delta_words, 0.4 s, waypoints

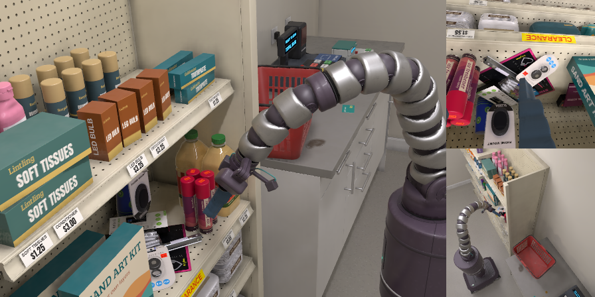R -78 812 1187, -51 85 10, -19 0 -98, 116. Camera 987, -3 46 89, 100 6 0

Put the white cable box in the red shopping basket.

R down 21 tipaway 0
